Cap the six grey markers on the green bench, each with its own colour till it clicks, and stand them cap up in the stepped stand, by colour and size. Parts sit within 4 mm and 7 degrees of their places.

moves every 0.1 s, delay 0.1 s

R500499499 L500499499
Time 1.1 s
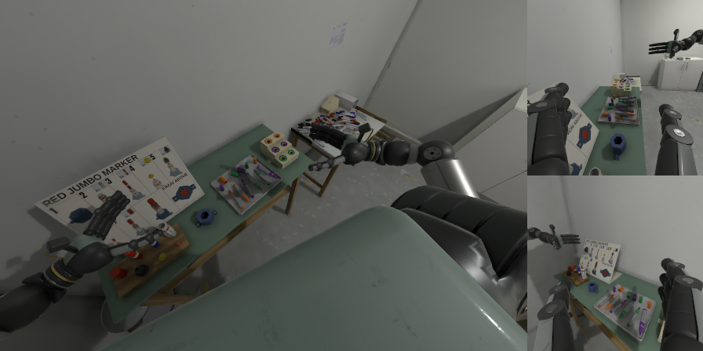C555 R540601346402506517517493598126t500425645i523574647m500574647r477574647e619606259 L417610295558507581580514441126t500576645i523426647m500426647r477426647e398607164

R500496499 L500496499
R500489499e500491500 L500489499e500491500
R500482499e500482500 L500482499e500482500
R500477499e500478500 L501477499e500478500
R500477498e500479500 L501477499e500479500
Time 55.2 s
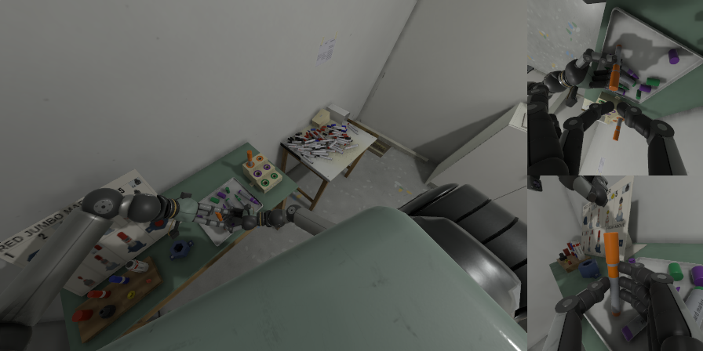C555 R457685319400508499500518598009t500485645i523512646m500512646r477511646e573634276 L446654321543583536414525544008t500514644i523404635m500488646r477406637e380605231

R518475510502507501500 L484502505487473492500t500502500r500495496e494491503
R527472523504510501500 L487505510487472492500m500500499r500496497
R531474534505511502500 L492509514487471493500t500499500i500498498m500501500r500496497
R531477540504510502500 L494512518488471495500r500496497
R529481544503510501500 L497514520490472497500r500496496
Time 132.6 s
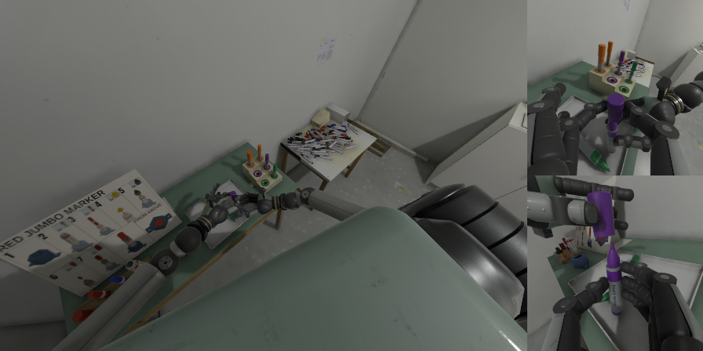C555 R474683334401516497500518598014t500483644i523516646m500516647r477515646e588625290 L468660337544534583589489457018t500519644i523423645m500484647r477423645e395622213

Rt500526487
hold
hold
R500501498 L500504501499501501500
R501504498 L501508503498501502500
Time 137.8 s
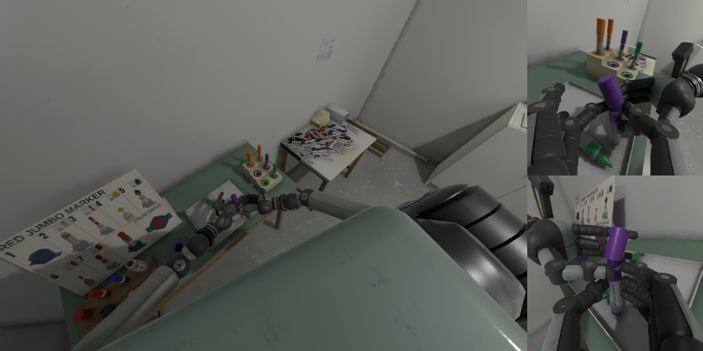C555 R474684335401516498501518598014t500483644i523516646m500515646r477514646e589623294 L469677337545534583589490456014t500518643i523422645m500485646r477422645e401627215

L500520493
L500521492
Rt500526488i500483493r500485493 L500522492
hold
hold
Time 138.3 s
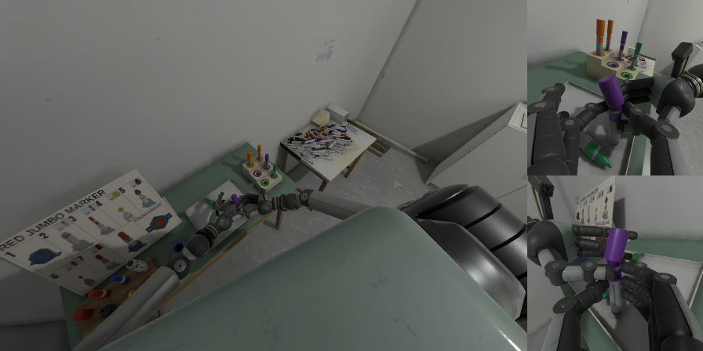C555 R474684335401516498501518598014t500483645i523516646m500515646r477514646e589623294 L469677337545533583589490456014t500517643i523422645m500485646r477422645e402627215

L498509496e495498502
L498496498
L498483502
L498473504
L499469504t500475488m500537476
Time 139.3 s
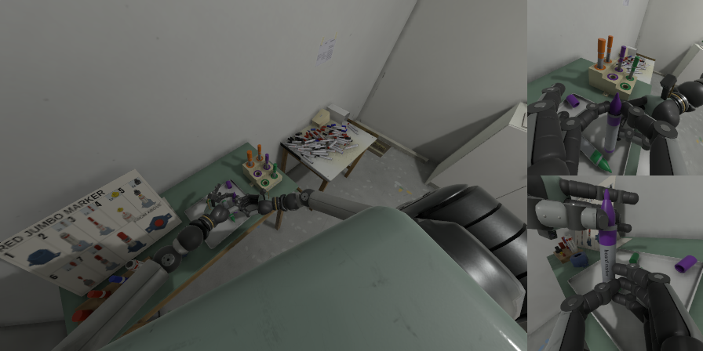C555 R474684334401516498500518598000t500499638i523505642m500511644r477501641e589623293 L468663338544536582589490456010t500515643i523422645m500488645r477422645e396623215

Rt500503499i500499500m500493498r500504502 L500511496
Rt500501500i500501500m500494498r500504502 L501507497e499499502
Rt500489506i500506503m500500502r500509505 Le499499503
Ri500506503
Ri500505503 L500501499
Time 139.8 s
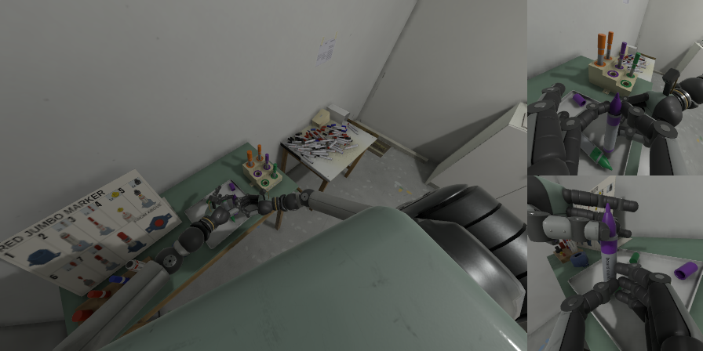C555 R474684334401516497500518598000t500495641i523509645m500511646r477508645e589623292 L468666337544537582589490456010t500515643i523422645m500487645r477422645e396623215

Rt500492504i500502501
R500499499t500490503i500502500m500502500r500503500 L500499499
Rt500485503i500505500m500506500r500506500
Rt500482502i500508500m500509500r500509500
Rt500485500i500512500m500511500r500511500 Lt500477488
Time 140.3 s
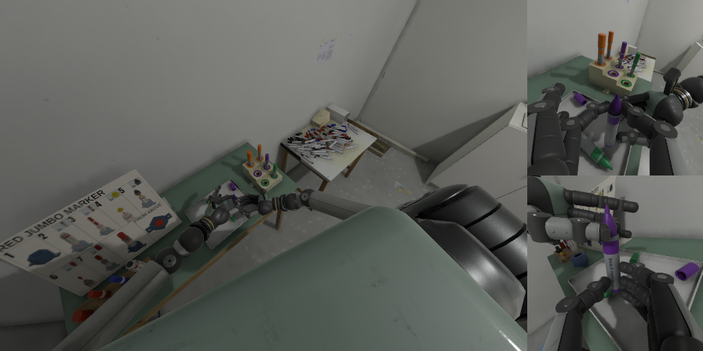C555 R474684334401516497500518598014t500482646i523515647m500514647r477514647e589623293 L468666337544537582589490456010t500515643i523422645m500487645r477422645e396623215

Rt500492499i500513499m500510500r500509500 Lt500482492i500502501m500530484r500502501
Rt500498499i500507500r500506500 Lt500488496i500504502m500521490r500504501
Ri500502500m500503500 Lt500491497i500503501m500517492r500503501
Li500501500r500501500
L500500499500498500500t500489496i500499499r500498499
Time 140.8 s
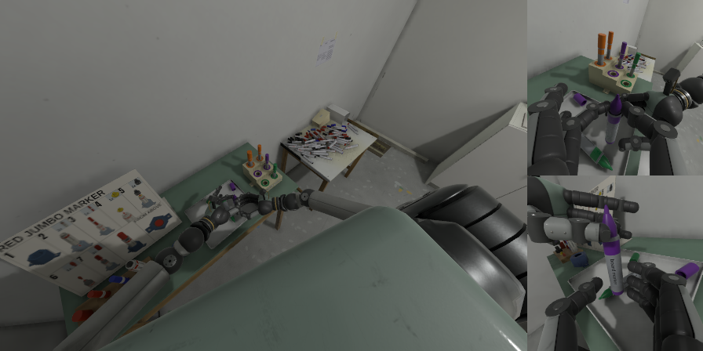C555 R474684334401516497500518598034t500473645i523526647m500525647r477525647e589623293 L468666337544537582589490456011t500516644i523425646m500487646r477426646e396623215

Ri500499500 L501503498500494499500
L503506498501489497500
L503507497502487496500
L503507497501487497500t500488495i500499500m500518492r500499500
L502507498501487497500t500489495m500517492
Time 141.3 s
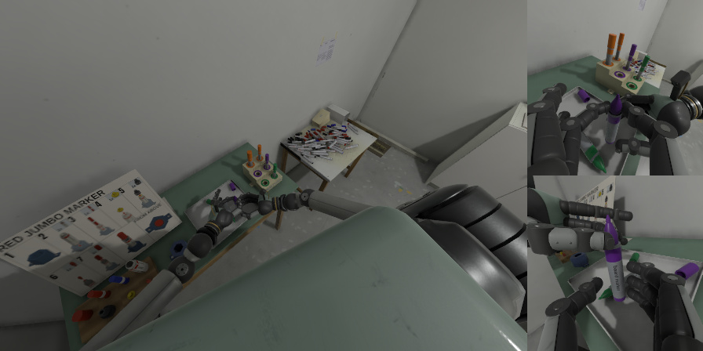C555 R474684334401516497500518598034t500473645i523525646m500525647r477525647e589623293 L469669337532534588595486471011t500516644i523424646m500488646r477424645e403627211

L502507499501487497500i500499500m500517493
L502507498501487497500
L502507498501486496500t500488495m500518492
L502507498501487497500e529509498
L502505498501489498500t500489496m500517493e525507500
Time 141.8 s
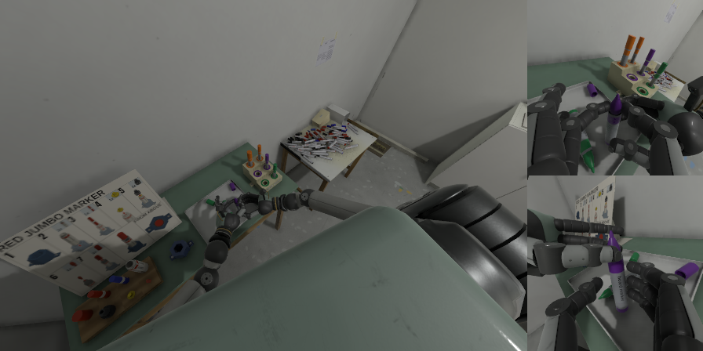C555 R474684334401516497500518598034t500473645i523525646m500525647r477525647e589623293 L469673337511531594598480495011t500516644i523423645m500487646r477423645e418634207

L501503498501493498500e515504500
hold
hold
hold
hold
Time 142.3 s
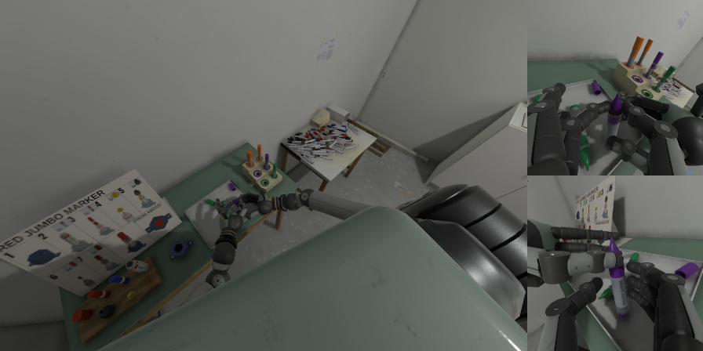C555 R474684334401516497500518598034t500473645i523525646m500525647r477525647e589623293 L470674336504530595598478503011t500516644i523423645m500487646r477423645e425636206

R499500501504499500500t500503500i500498500m500497500r500497500
R498500503508499500500t500507500i500494500m500493500r500494500
R498500503506499500500t500510500i500491500m500490500r500490500
Rt500512500i500489500m500489500r500489500
Rt500506500i500495500m500494500r500494500
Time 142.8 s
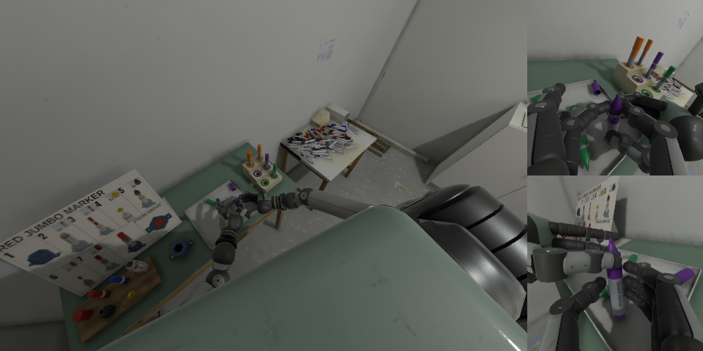C555 R473684336401516497499510599021t500479645i523519647m500518647r477518647e588622294 L470674336504530595598478503011t500516644i523423645m500487646r477423645e425636206

Rt500501499m500499499r500499499
Rt500512495i500495498m500493497r500494497
Rt500523489i500489496m500488495r500488495
Rt500530484i500485494m500483493r500484494
Ri500485494
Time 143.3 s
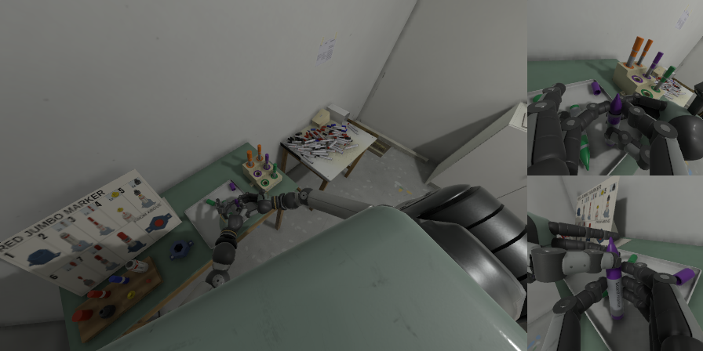C555 R473684335401516497499510599015t500483645i523516647m500516647r477516646e588622294 L470674336504530595598478503011t500516644i523423645m500488646r477423645e425636206

Rr500484494
Rt500527486
Lt500491496m500512495
Lt500497499m500504499
Lt500501500m500499500
hold
Lt500501500m500499500
hold
Lt500503500m500497500
Lt500506500i500492496m500493500r500492496
Lt500507500i500486492r500486492
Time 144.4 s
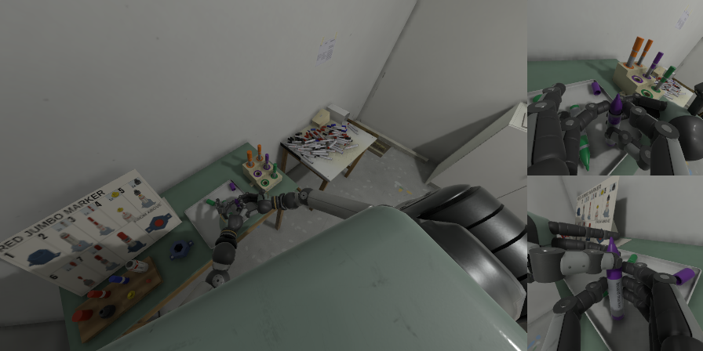C555 R473685335401517497499510599014t500483644i523516646m500516647r477516646e588622294 L470674336504530595598478503016t500519644i523423645m500485646r477423645e425636206

Lt500504500i500486492r500483490
L500498498t500501500i500487491r500487491
L499491490i500488492m500499500r500489492
L496484483499500500500i500491493r500492494
L489483485492498498500i500493495r500493495
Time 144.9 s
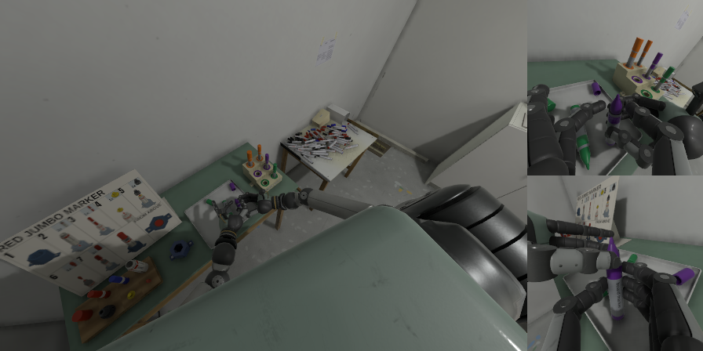C555 R473685335401517497499510599014t500483644i523516646m500516647r477516646e588622294 L469673335504530595598479503028t500524645i523404635m500479646r477404634e424635205

L481484493486495496500m500499500
L476488502482494495500
L472493510480493494500e490499517
L469496515480492494500
R500499499 L469497517480492495500
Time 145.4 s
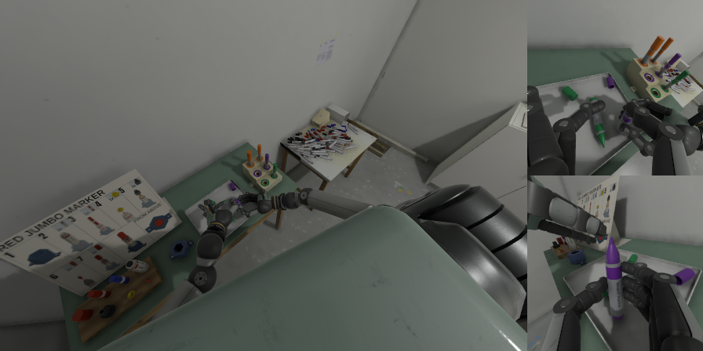C555 R473685336401517497499510599014t500483644i523516646m500516647r477516646e588622294 L459667333499554584595474518029t500524645i523398629m500478646r477397629e419634205

L470497517481492496500
R500497498 L472498516483492497500
R500486499i500484493m500483493 L476500514484492498500
R499474499 L478500514484492498500
R500471499 L484500510486493498500
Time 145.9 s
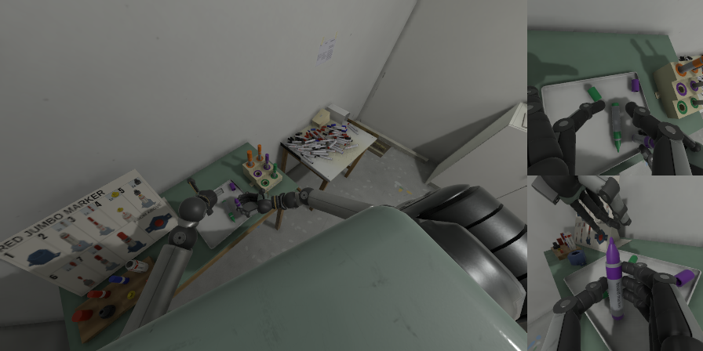C555 R474682335401517497499510599014t500483644i523516646m500516647r477516646e590622294 L443666342493579561588477541029t500524645i523398629m500478646r477397629e428636220

R500474498 L489499507489494498500
R500484498 L495499503
L498499500498499500500
R500498498501500501500
hold
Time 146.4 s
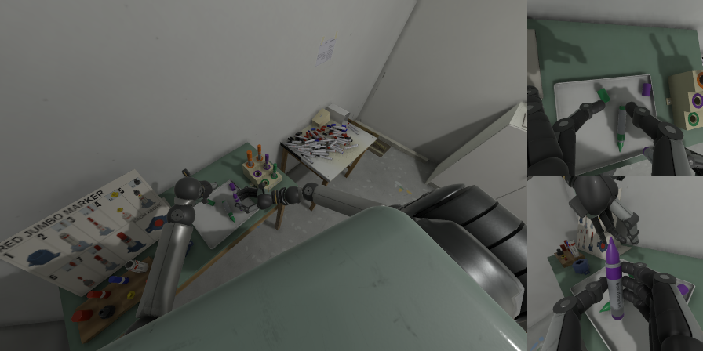C555 R474672335401517497499510599014t500483644i523516646m500516647r477516646e595619292 L438667345491588546584482551029t500524645i523398629m500478646r477397629e434635230

hold
hold
R499499499
R498499499
R498499499
hold
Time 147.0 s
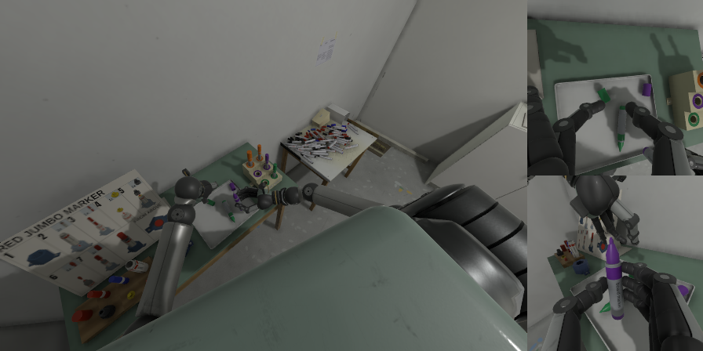C555 R473672335401516497499510600014t500483644i523516646m500516647r477516646e595620292 L438667346491588546584482552029t500524645i523398629m500478646r477397629e434635231

hold
B500500499
B500500490
B500501474
B499501457
B499501444
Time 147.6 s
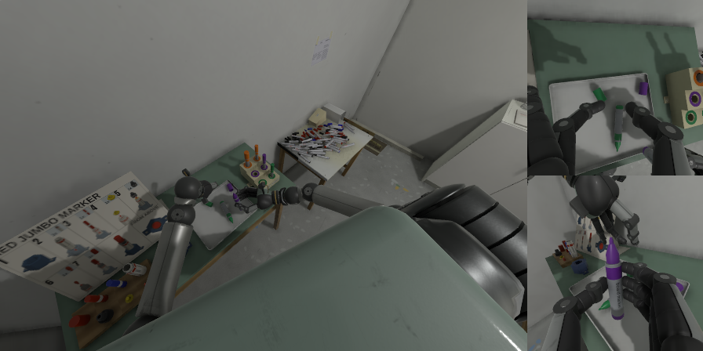C555 R473672335401516497499510600014t500483644i523516646m500516647r477516646e595620292 L438667346491588546584482552029t500524645i523398629m500478646r477397629e434635231

B499501439
B499502439
B499502445
B499501455
B499500471
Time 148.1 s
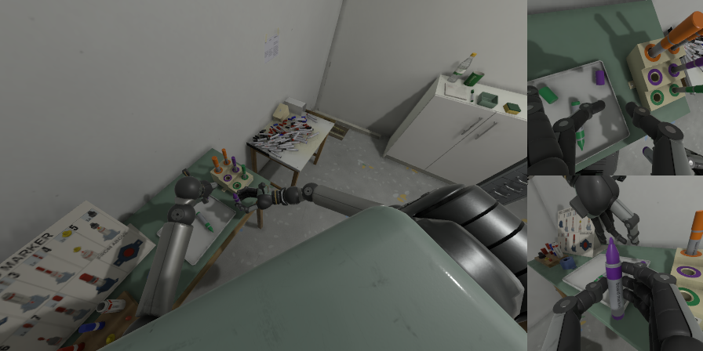C555 R473672335401516497499510600014t500483644i523516646m500515647r477516646e594620292 L438667346491588546584482552029t500524645i523398629m500478646r477397629e433635230

hold
hold
hold
hold
hold
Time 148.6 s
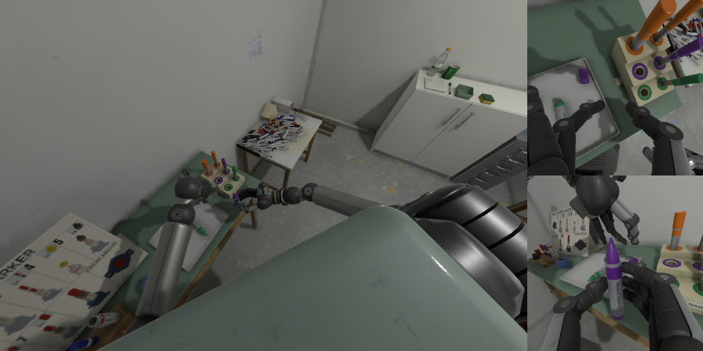C555 R473672335401516497499510600014t500483644i523516646m500515647r477516646e594620292 L438667346491588546584482552029t500524645i523398629m500478646r477397629e434635231

hold
L490504501499496498500
L478510505497492496500
L468516508493490495500
L464520509489490496500
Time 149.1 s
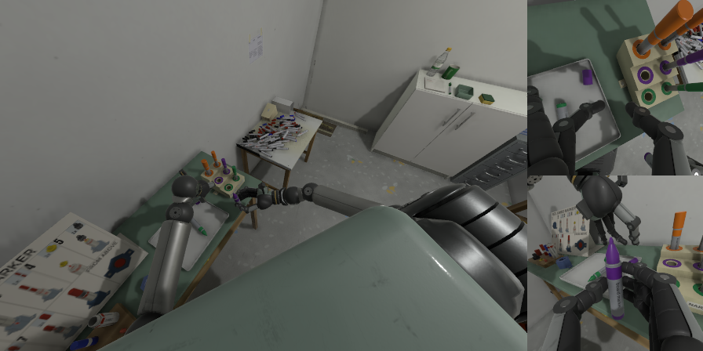C555 R473672335401516497499510600014t500483644i523516646m500515647r477516646e594620292 L433669347491590543580481557029t500524645i523398629m500478646r477397629e436635233

L466521509487492497500
L472519507487495498500
L479517504487497499500
L485516503489498500500
L491514501493498500500
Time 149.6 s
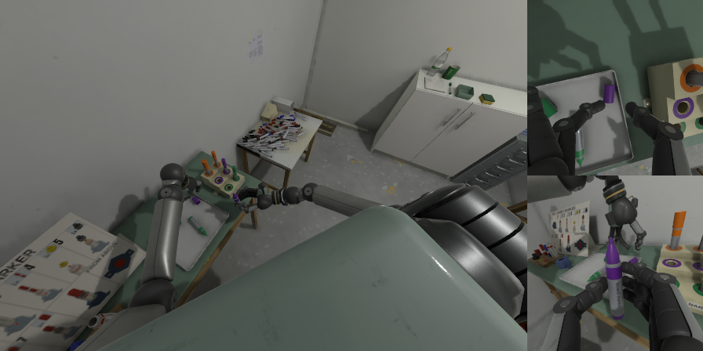C555 R473672335401516497499510600014t500483644i523516646m500515647r477516646e595620292 L418681351492598520571492570029t500524645i523398629m500478646r477397629e435628249

L496511499496499500500
L499506499
hold
hold
L499499498
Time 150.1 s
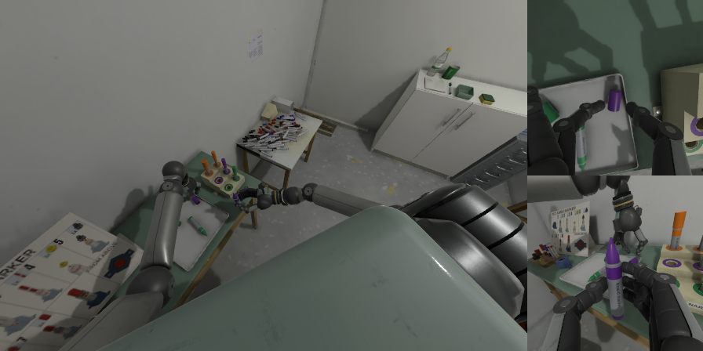C555 R473672335401516497499510600014t500483644i523516646m500515647r477516646e595620292 L416686352492599512570497571029t500524645i523398629m500478646r477397629e434625254

hold
hold
L500506499495501498500
L500512500491502495500
L500513501491502495500
L500513500493502496500
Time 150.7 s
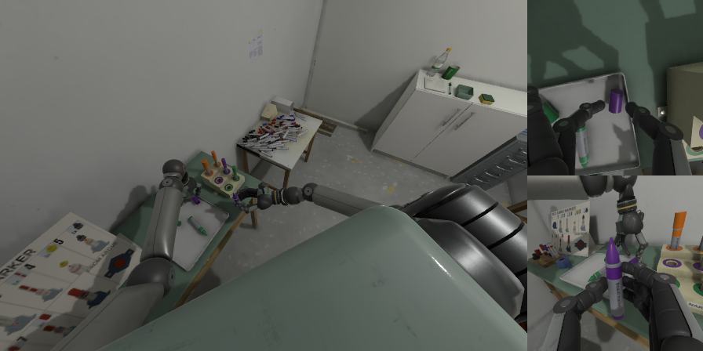C555 R473672335401516497499510600014t500483644i523516646m500515647r477516646e595620292 L415689352496600504571500570029t500524645i523398629m500478646r477397629e434623259

L500510499496501498500
L500506498
L498503496
L496500495
L495500493
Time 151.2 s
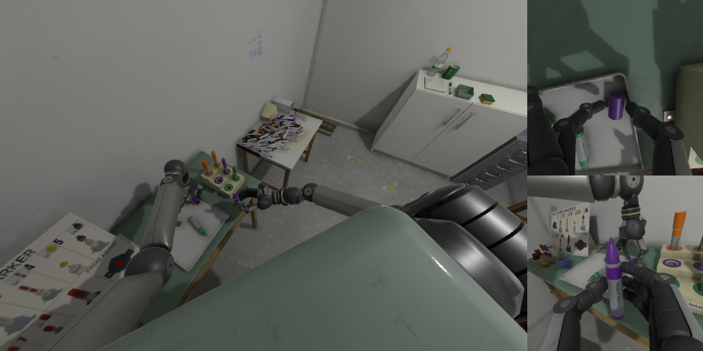C555 R473672335401516497499510600014t500483644i523516646m500515647r477516646e595620292 L415694351499600499572502569029t500525645i523398629m500478646r477397629e433619264

L494501493t500499500
L493502492
Rt500526487i500484493 L492503491
L495503495
L499504498
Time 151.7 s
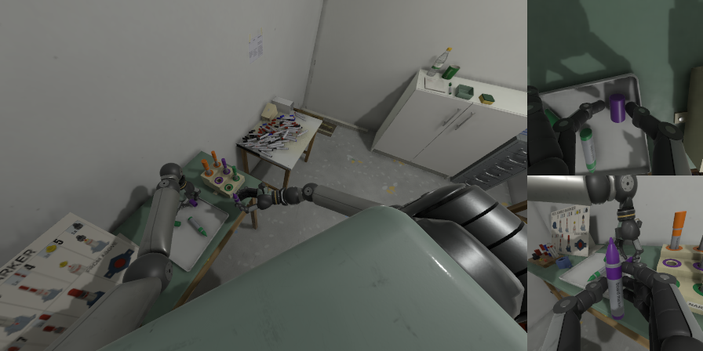C555 R473672335401516497499510600014t500483644i523515646m500515647r477516646e595620292 L412695348499600499572502569028t500524645i523398629m500478646r477397629e432621261

L500504499
L500503499
hold
hold
hold
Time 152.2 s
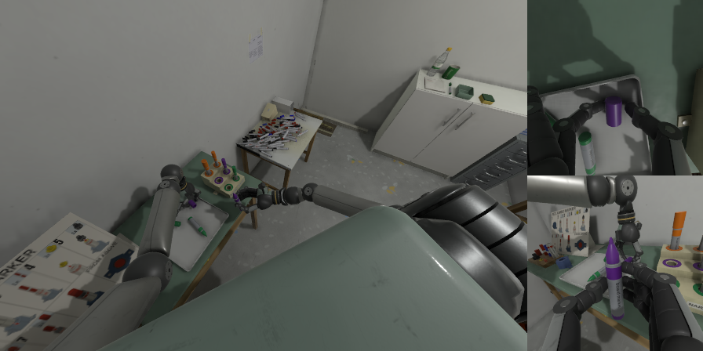C555 R473672335401516497499510600014t500483644i523515646m500515647r477516646e595620292 L412697348499600499572502569028t500524644i523398629m500478646r477397629e432620262

hold
Lt500498500m500503500
Lt500496500m500504500
Lm500504500
Lt500496500m500504500
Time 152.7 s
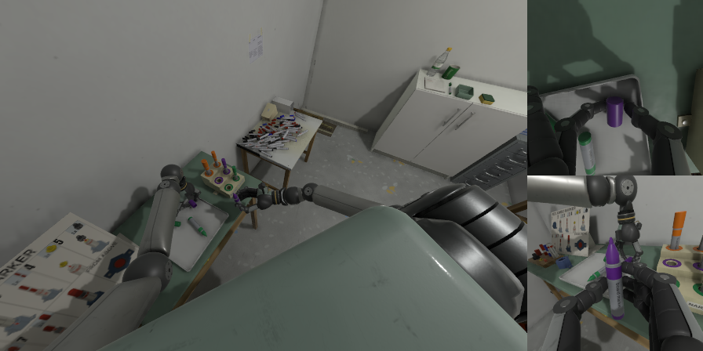C555 R473672335401516497499510600014t500483644i523515646m500515647r477516646e595620292 L412697348499600499572502569024t500522644i523398629m500480646r477397629e432620262

Lt500496500m500504500
Lt500496499m500508498
Lt500485494i500503503m500524489r500503503
Lt500476488i500506505m500537478r500506505
Lt500473486i500506505m500539475r500508506
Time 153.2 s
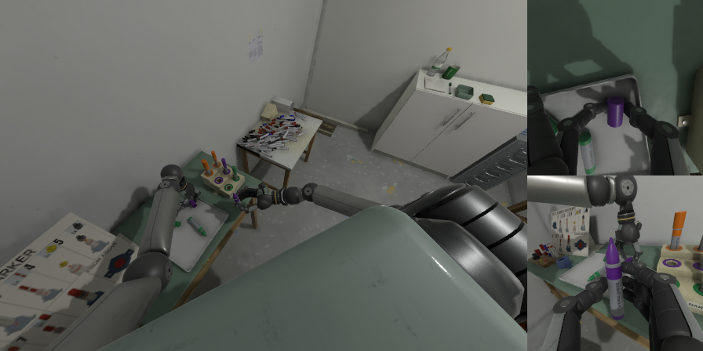C555 R473672335401516497499510600014t500483644i523515646m500515647r477516646e595620292 L412697348499600499572502569018t500519644i523399631m500484646r477399630e432620262

Lt500473486i500506505m500539476r500506505
Li500506505r500506505
Lt500474487i500506505r500507505
Li500506504r500506504
R500499496 L499493499
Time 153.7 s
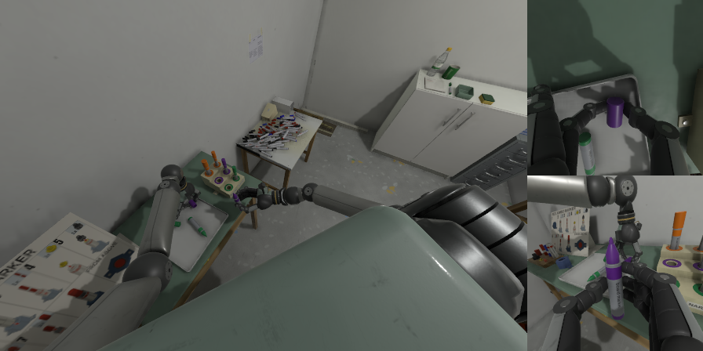C555 R473672335401516497499510600014t500483644i523515646m500515647r477516646e595620292 L412697348499600499572502569017t500518644i523408638m500484646r477409639e432620261

R501499492 L499481499r500504502
R500500487500500501500 L503470498501504500500r500504503
R496501483499500501500 L508464496503512500500i500497498r500505503
R491501483498501501500 L511464495506516501500
R486501486498501502500 L513468494509516502500r500499499
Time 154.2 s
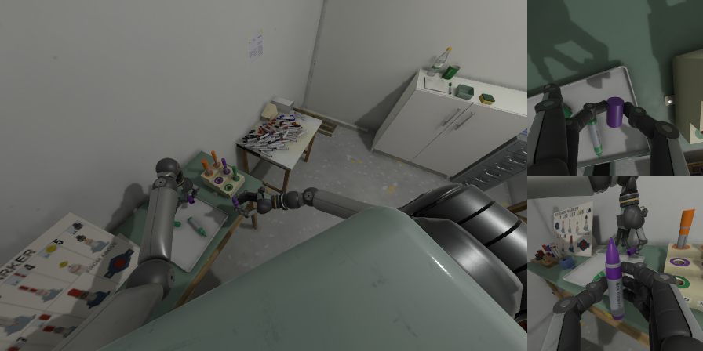C555 R472672330401515497499511599014t500483644i523515646m500515647r477516646e596620289 L414683347498600502580500561017t500518644i523415643m500484646r477415643e433623258

R481502489 L515471494512516503500r500500499
R480503493499500501500 L516473494514514504500r500501500
R480503496499501501500 L516475493516512505500r500503502
R480504498499501501500 L517477493520512506500r500505502
R480504499499500501500 L516479492522510506500
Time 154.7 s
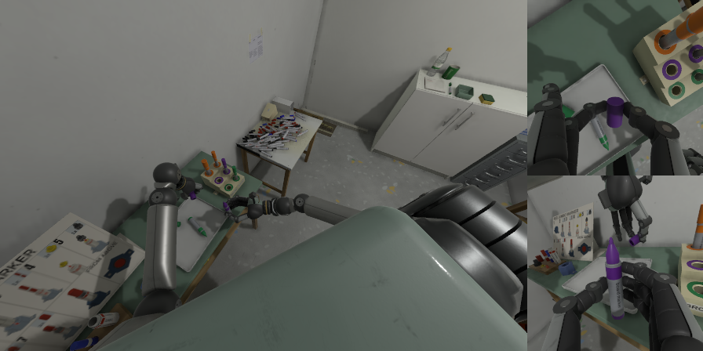C555 R462674326401512498500513599014t500483644i523515646m500515647r477516646e589625287 L423668345494595529593495536017t500518644i523415642m500484646r477417643e439632242

R480504501499500501500 L516481492524508507500r500502500e483510453
R481505503499501501500 L514484493523506506500r500502501e466505455
R481505505499501501500 L512489494519505505500e460498464
R482505506499500501500 L510493496517504504500e459493471
R485505507499500501500 L510495496518503503500
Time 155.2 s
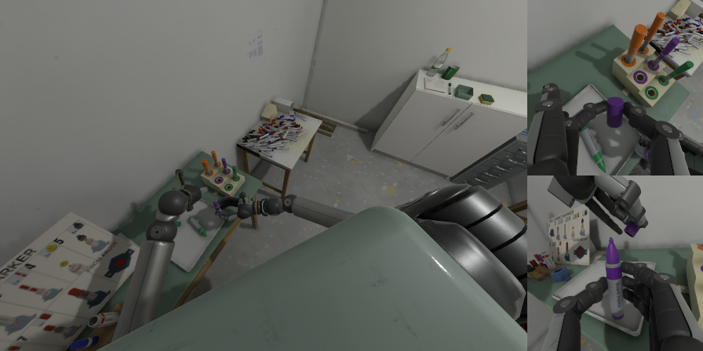C555 R452677328400509499500516599014t500483644i523515646m500515647r477516646e579629289 L430659343489575565598495522017t500518644i523414642m500484646r477422645e426636219

R487506508 L511495495519502504500
R488506508499501500500 L510495494521502505500
R489505509 L509496494523502505500
R492505508 L508499495523501504500
R493505509 L507502495522500504500
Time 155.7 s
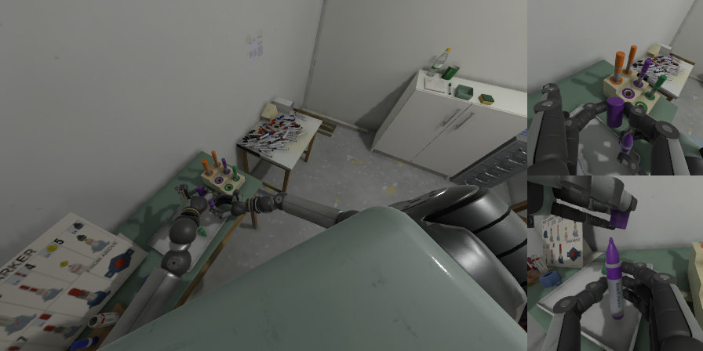C555 R445681333400509499501517599014t500483644i523515646m500515647r477516646e569630293 L436657341488544589599496515017t500518644i523414642m500484646r477423645e413632207

R494505509500500501500 L506504496520500504500
R496504507 L505506497516500503500e507503497
R498503504 L503507497511500502500
R500503501 L502505498507500501500
R500500500
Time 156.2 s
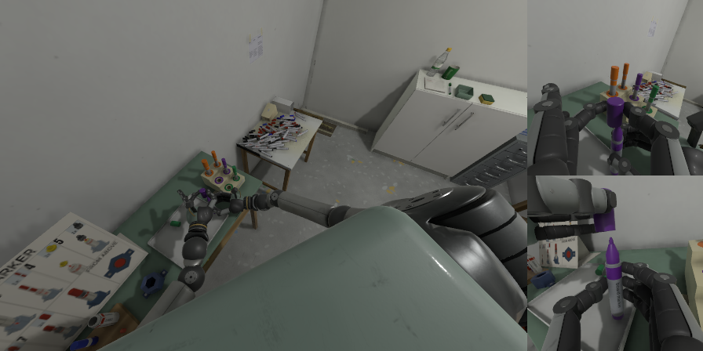C555 R442683337400508499501517598014t500483644i523515646m500515647r477516646e563630297 L438659340487516598599498514017t500518644i523414642m500484646r477423645e417633201

L500500499
R500499499
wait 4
L501499499
R502499499
L501499499
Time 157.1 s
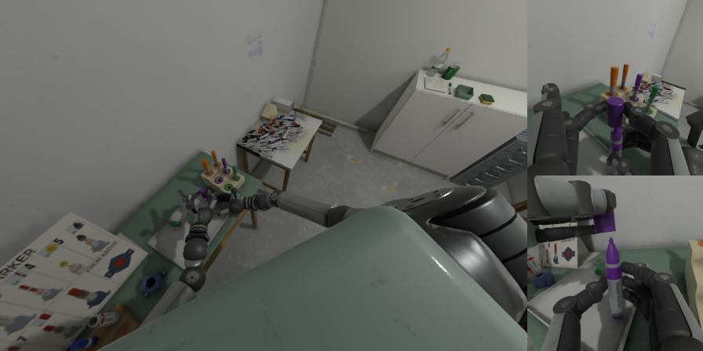C555 R442683337400508499501517598014t500483644i523515646m500515647r477516646e562630297 L438659340486514598599497514017t500518644i523414642m500484646r477423645e417633201

hold
hold
R500502499 L503503500499500501500
R501504499 L505506502497500501500
R501504498t500525488i500483492 L504505502
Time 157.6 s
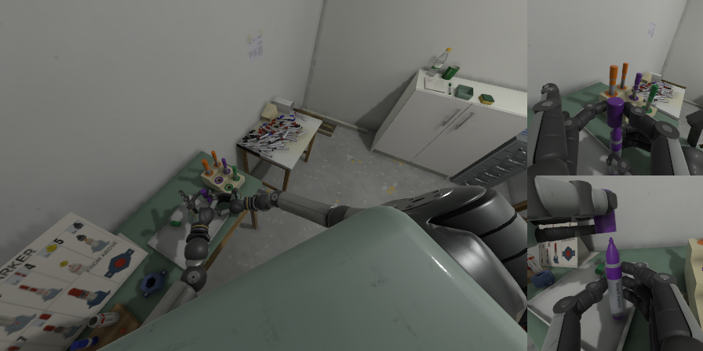C555 R443684337400508499501517598014t500483644i523515646m500515647r477516646e562630297 L439660340486516598599498514017t500518644i523414642m500484646r477423645e418633202

L502503501498500500500
R500500499 L501502500
R500500499 L500502499
L500505498
L501508498
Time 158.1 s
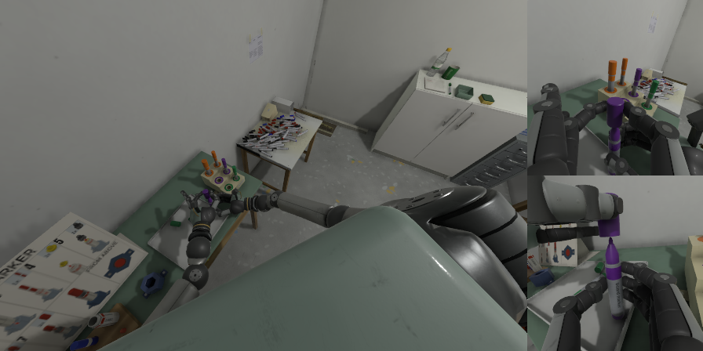C555 R443685337400508499501517599014t500483645i523515646m500515646r477515646e561630297 L439663341486518597599499514017t500518644i523414642m500484646r477423645e419634203

L502510497
L502512497
L502514497
L501514496
L501513496
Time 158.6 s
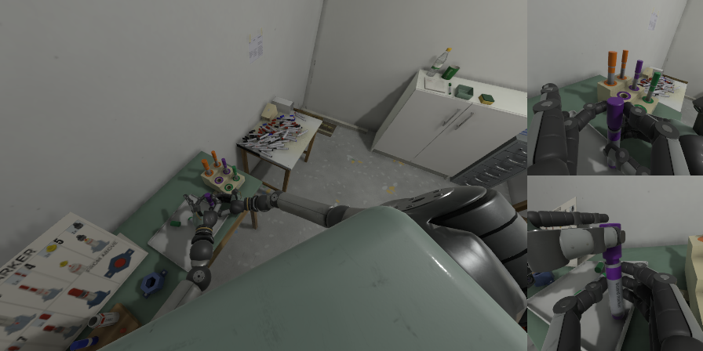C555 R443685337400508499501517599014t500483645i523515646m500515646r477515646e561630297 L440669340486518597599499514017t500518644i523414642m500484646r477423645e421634203

L501512497
L501514496
L501515496
L500515496
hold
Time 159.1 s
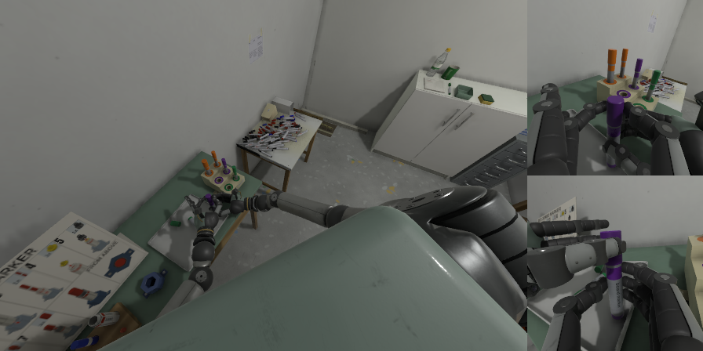C555 R443685337400508499501517598014t500483645i523516646m500515646r477515646e561630298 L440672340486516598599498514017t500518644i523414642m500484646r477423645e423635204

R500499500500500500500
hold
hold
L500503497
L500499498
L500498498e494498501
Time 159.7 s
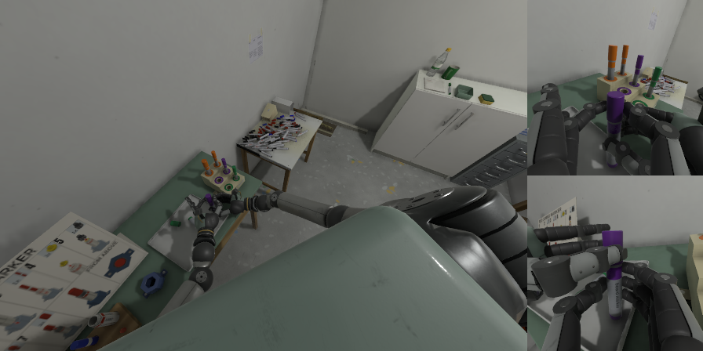C555 R443685337400508499500518598014t500482645i523516646m500515646r477514646e561630298 L440673340486517598599498514017t500518644i523414642m500484646r477423645e423635204

L500497499e495498502
L500497499e498499501
L500497499e499500500
Le499500500
R501500499
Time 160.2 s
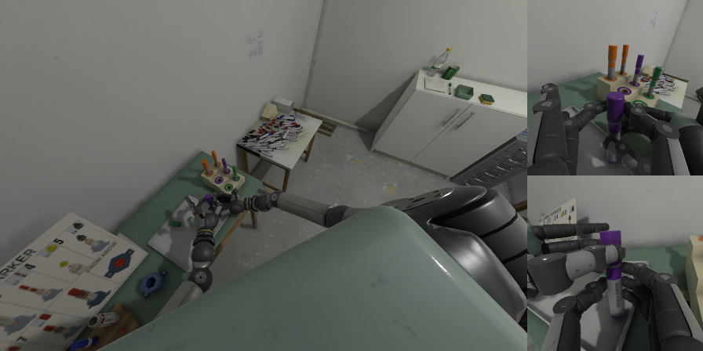C555 R443685337400508499500518598014t500482645i523515645m500515646r477514646e561630297 L440672339486518597599498514017t500518644i523414642m500484646r477423645e421634203

Lt500480491i500498499m500531484
Lt500493498i500499500m500511496
Rt500527487 Lt500501500m500500501
Lm500499500
hold
Lt500500499m500500499
Lt500502500i500498499m500497500r500498499
Lt500503500m500497500
hold
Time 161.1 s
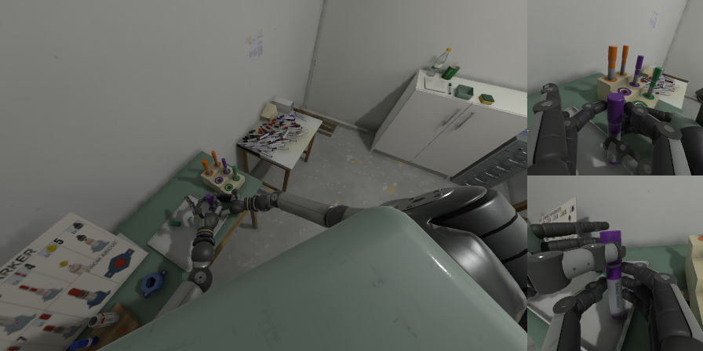C555 R443685337400508499500518598014t500483645i523515645m500515646r477514646e561630297 L440672339486518597599499514023t500521644i523414642m500481646r477423645e421634203

hold
L500499497i500495496m500499500r500492496
Ri500484494m500484494 L501493489i500492495m500498500r500485491
R500498499 L500486480499500500500t500501501i500492494r500484490
R500490500 L490485476492498501500i500489492r500487491
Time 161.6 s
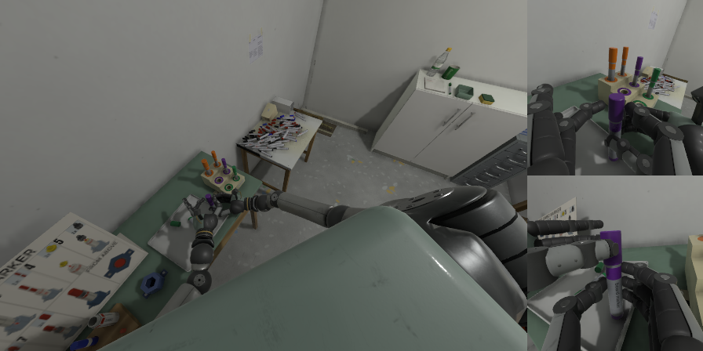C555 R443685337400508499500518598014t500483645i523515646m500515646r477514646e561630297 L440670336486518597599499514028t500524644i523408638m500478646r477412640e421634201

R499478502501500500500 L478488476484496502500t500501501i500491493r500490493
R499466506502501500500 L474492479480496503500t500501500r500493494
R500458510502502500500e520496500 L474496483478496504500i500497497
R501453514503504501500e519495501 L474497487476497506500r500498498
R502452518504506501500 L474499489475499508500i500499499r500496496
